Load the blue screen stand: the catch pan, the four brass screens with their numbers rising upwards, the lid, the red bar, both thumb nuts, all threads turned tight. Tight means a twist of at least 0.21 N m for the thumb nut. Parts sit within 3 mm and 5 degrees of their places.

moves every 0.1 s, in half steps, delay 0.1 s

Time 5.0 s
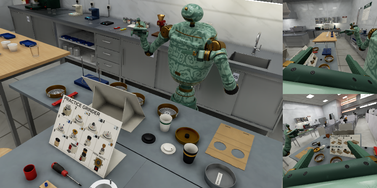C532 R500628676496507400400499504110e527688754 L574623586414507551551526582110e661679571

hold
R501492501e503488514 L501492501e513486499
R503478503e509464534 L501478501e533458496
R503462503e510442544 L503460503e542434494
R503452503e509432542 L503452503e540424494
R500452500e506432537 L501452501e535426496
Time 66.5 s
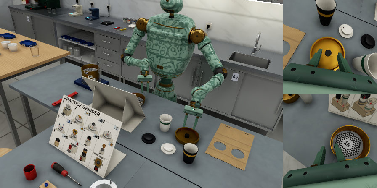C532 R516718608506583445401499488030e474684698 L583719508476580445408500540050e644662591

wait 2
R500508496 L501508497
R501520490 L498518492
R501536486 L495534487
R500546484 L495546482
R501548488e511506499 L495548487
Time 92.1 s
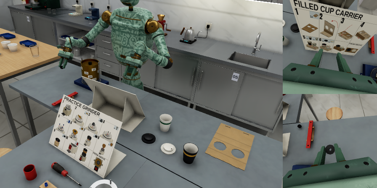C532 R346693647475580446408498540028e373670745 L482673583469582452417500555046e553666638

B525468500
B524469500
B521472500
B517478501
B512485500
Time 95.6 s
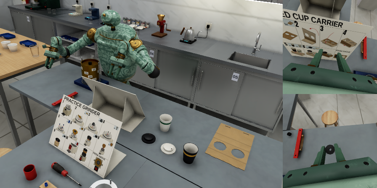C532 R321693645476580446408499540028e331694731 L457673580469582452416500555046e530674611

hold
hold
hold
hold
hold
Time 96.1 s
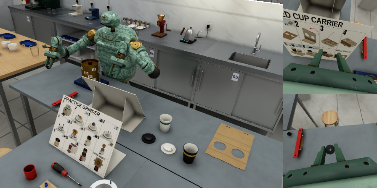C532 R321693645476580445408499540028e329695730 L457673580469582452416500555046e530674610

hold
L491502505500500500504
L481502510
L461506521
L444508530
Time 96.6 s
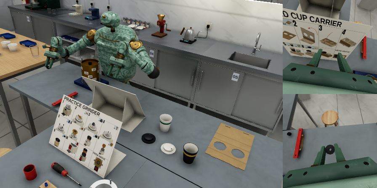C532 R321693645476580446408499540028e330695730 L455674581469582452417500555050e528674609

L423512539
L410512544498500501500
L404514545
L402516541
L400520533
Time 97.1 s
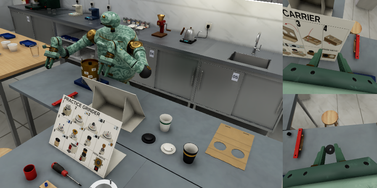C532 R321693645476580446408499540028e330695730 L435677591469582451416501555050e511671603

L397522523e404500495
L397524514499500503500e411504502
L396528506e411518511
L402534498
L405544492
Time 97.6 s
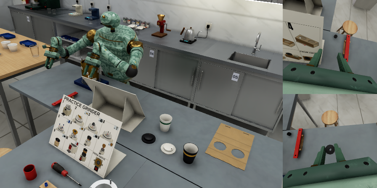C532 R321693645476580446408499540028e329695730 L408683596469581451416501555050e486671603

L406552485499500503500
L410558480
L415560477e439544539
L416562475e442534540
L414564476e445516536
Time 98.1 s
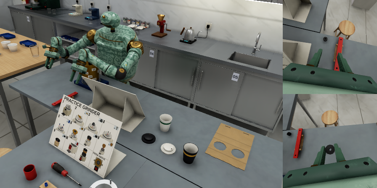C532 R321693645476580446408499540028e329695730 L384696592469581450416501554050e467682611

L414564476497500504500
L424562477
L435556480
L451544485
L468532490
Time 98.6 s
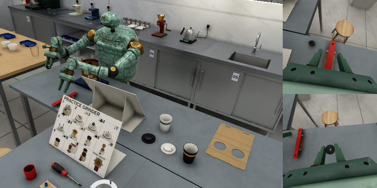C532 R321693645476580446408499540028e329695730 L361714586468580449416501554050e449681622

L486522494
L496514497
hold
hold
hold
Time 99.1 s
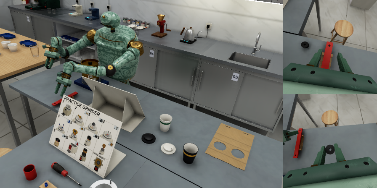C532 R321693645476580446408499540028e329695730 L358718585468580449416501555050e447681624

hold
hold
L502498499
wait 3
L505508504502500499500
L506520508504500498500
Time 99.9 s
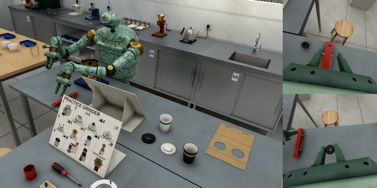C532 R321693645476580446408499540028e329695730 L358718585468580449416501555050e448681623

L510538510505500497500
L511548512507502496500
L510552510507502496500
L507544505
L504534503
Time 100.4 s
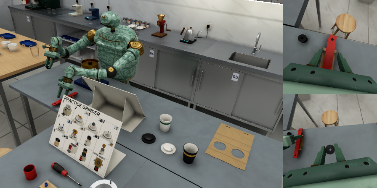C532 R321693645476580446408499540028e329695730 L361730587470583454417500555050e449686625

L501520502
L499506503500500500500
L501502502
hold
L502498499500500500460
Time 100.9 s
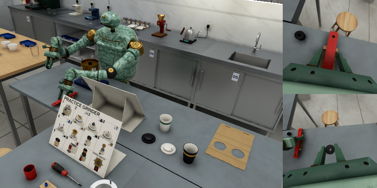C532 R321693645476580445408499540028e329695730 L361733588470584454417500555050e449687625

L502498499500500500460
L500498500500500500462
hold
L501498502
L501494502
L501488502
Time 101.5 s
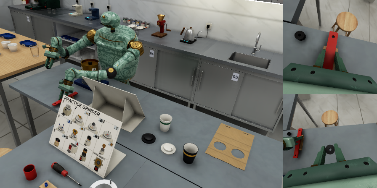C532 R321693645476580446408499540028e329695730 L361733587470584454417500555029e449687625

L500478500
L500468500
L501460502
L501460502
L503468501
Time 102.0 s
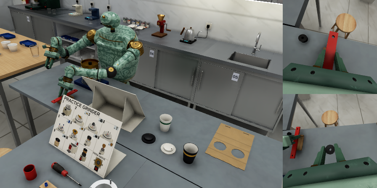C532 R321693645476580445408499540028e329695730 L361726587470584454417500555029e449685624

L501478502
L500488500
L500494500
hold
hold
L504492507500504500500
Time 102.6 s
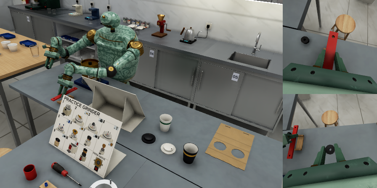C532 R321693645476580446408499540028e329695730 L361722587470584454417500555029e449684624

L506484515500508500500
L511474528500514500500
L515462542500522500500
L520450555500530500500
L522442563500534500500
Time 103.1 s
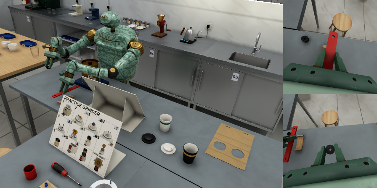C532 R321693645476580445408499540028e329695730 L363717593465583457423500564029e453685621

L523438569502536499500
L524438571502538499500
L524438571499538498500
L527440572499538498500
L527440572502538499500
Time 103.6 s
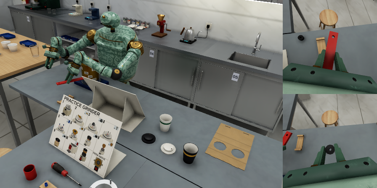C532 R321693645476580445408499540028e329695730 L368702610453583470447500585029e460685616

L530440573502540499500
L532442573500540500500
L535444574500538500500
L538446575501538497500
L538446575501538497500
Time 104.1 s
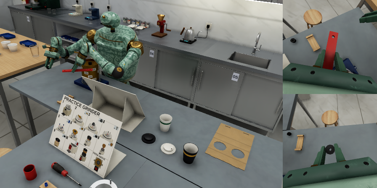C532 R321693645476580445408499540028e329695730 L376687629446583488478500598029e464679612

L538446575500538500500
L538446575500538500500
L538450575502540499500e494468497
L538456575502540499500e489474501
L536472580500538500500e486484503
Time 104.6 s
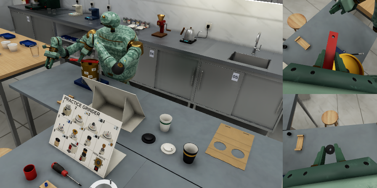C532 R321693645476580445408499540028e329695730 L386674648445584506513501599029e464669609

L535486583500538500500e481492508
L532502585501538497500e479506511
L529512580501536497500
L525518568500528500500
L519518553500522500500
